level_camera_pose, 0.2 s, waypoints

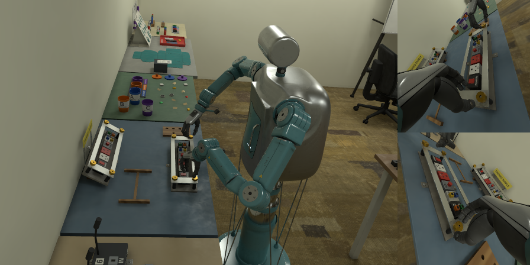R 44 945 1655, 0 100 0, -79 0 -62, 30, tips 13 23 124, 25 67 125, 8 68 125. L 46 926 1285, -1 100 0, 66 1 -75, 38, tips 15 -20 124, 21 -73 125, 4 -72 125. Base. Camera 1023, 4 49 87, 100 -9 0
R511736664500600500421500438030t500500500i500500500m500500500 L512731571499600500566501425038t500500500i500500500m500500500 B500500500

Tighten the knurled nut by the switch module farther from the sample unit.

R511732664500600500421500439039t501496501i499506501m499505501 L517734572500600500574500433037t500501500
